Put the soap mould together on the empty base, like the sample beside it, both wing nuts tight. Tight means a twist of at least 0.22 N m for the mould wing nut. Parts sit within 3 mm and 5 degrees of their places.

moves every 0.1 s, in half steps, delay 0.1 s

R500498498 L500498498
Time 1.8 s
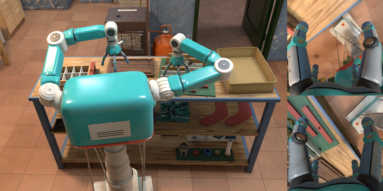C541 R534754598500600500400500492126t500427623i572500623m500572623r428500623e584716548 L444736602500600500600500510126t500573623i573500623m500427623r427500623e373692592

B500500497
B499500489
B498500478
B498500466
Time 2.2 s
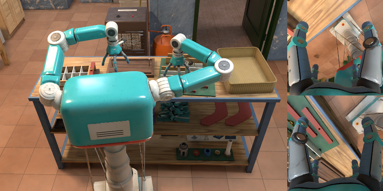C541 R535754595500600499400500495126t500427623i572500623m500572623r428500623e585716544 L446736602500600500600500507126t500573623i573500623m500427623r427500623e375692593

B497498457
R502498499 L502498500 B496497448
B496496439
B496495431
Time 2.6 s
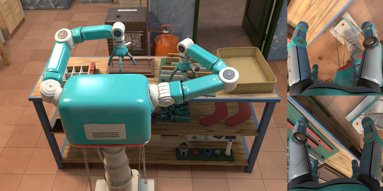C541 R543754581500600500400500507126t500427623i572500623m500572623r428500623e586716528 L456736599500600500600500495126t500573623i573500623m500427623r427500623e382692598

B495493426
B495491421
R500498498 B495489416
L502498499 B495487415
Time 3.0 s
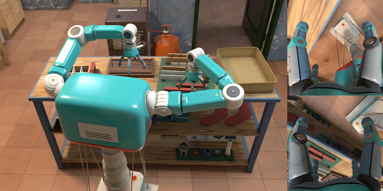C541 R553754556500600500404500527126t500427623i572500623m500572623r428500623e584716497 L471736592500600500597500474126t500573623i573500623m500427623r427500623e398692606

B495484416
B495482416
B496480419
B498478421
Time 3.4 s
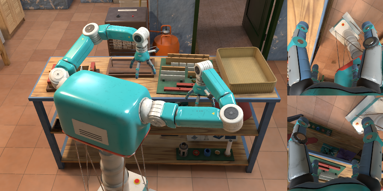C541 R557754529500600500412500547126t500427623i572500623m500572623r428500623e574716463 L485736581500600500589500454126t500573623i573500623m500427623r427500623e417692611

B500476427
B501474440
B501473455
R500496502 B501471468
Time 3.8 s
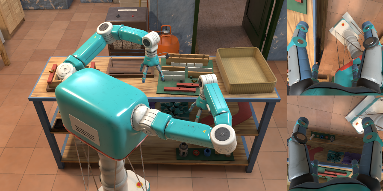C541 R557754504500600500423500564126t500427623i572500623m500572623r428500623e560716436 L496736570500600500578500437126t500573623i573500623m500427623r427500623e437692613

B501470477
L500498500 B502469487
R500498502 B503468494
L496496499 B504467496
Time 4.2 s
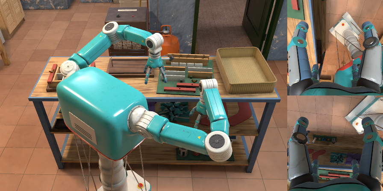C541 R556754497500600500428500569126t500427623i572500623m500572623r428500623e553716426 L500736566500600500573500432126t500573623i573500623m500427623r427500623e445692613

B506467489
B509466479
B512465477
R502500500 B514465472
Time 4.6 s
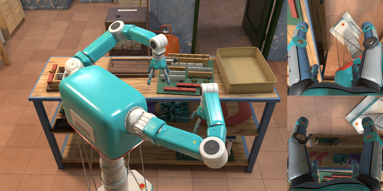C541 R556754489500600500434500575126t500427623i572500623m500572623r428500623e548716420 L506735563500600500567500426126t500573623i573500623m500427623r427500623e453692614

B516464463
L500498498 B518462458
B520461452
B521460447
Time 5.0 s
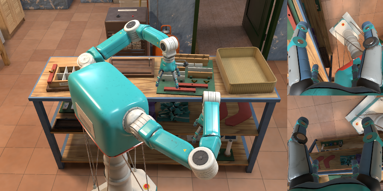C541 R555754474500600500448500585126t500427623i572500623m500572623r428500623e536716408 L519736556500600500554500416126t500573623i573500623m500427623r427500623e474692615

B522458443
B522456442
R500498498 B522454441
L500498498 B522452441
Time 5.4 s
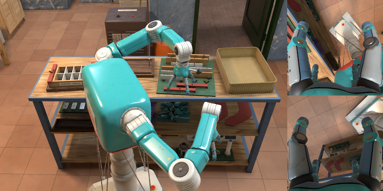C541 R551754455500600500469500595126t500427623i572500623m500572623r428500623e517716396 L534736543500600500533500406126t500573623i573500623m500427623r427500623e504692611

B522450444
B520448448
B518447452
B516445459
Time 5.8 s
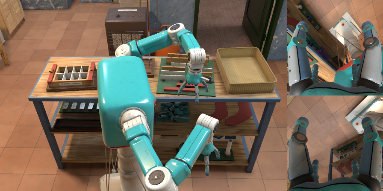C541 R543754439500600500491500600126t500427623i572500623m500572623r428500623e496716388 L547736528500600500511500401126t500573623i573500623m500427623r427500623e533692601

R500498500 B514442467
B511441474
R500498500 B508440483
B505438493
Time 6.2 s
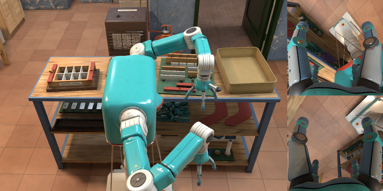C541 R536754429500600500506500600126t500427623i572500623m500572623r428500623e481716386 L554736516500600500495500400126t500573623i573500623m500427623r427500623e552692589

B502437504
B499436514
R498496501 L495496503
hold
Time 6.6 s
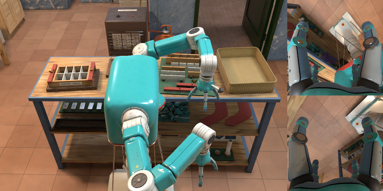C541 R542754431500600500503500600126t500427623i572500623m500572623r428500623e487716386 L556736519500600500499500400126t500573623i573500623m500427623r427500623e553692591

hold
L495496495
R496498499
hold
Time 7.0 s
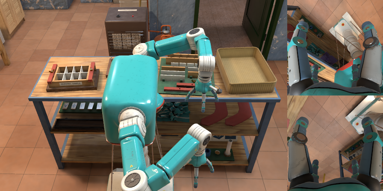C541 R533754426500600500510500599126t500427623i572500623m500572623r428500623e477716386 L553735513500600500491500400126t500573623i573500623m500427623r427500623e556692586

R504498501
R500496502
hold
L498498500t500497500i497500500m500503500r504500500 B501500499
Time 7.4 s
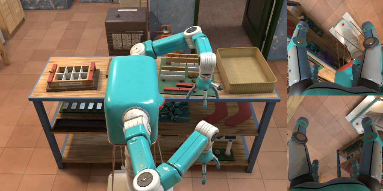C541 R541754431499600500503500600126t500427623i572500623m500572623r428500623e486716386 L555736519500600500499500400126t500573623i573500623m500427623r427500623e553692591

L498500516500494500500t500488500i488500500m500512500r512500500
R511498507 L509504549500484500500t500488500i488500500m500512500r512500500
R500496502 L505508573500474500500t500490500i489500500m500511500r511500500
R487496493 L494506585500468498500t500493500i489500500m500511500r511500500
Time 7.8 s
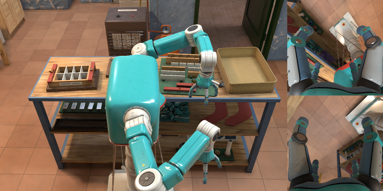C541 R543754431499600500503500600126t500427623i572500623m500572623r428500623e487716386 L557737526500600500507500400109t500561623i561500624m500439624r439500624e554692596

L500510603500462500500t500495500i489500500m500511500r511500500
L507514613500460502500t500495500i489500500m500511500r511500500
L506514611502462500500t500494500i489500500m500511500r511500500
L503512608502462500500t500493500i489500500m500511500r511500500
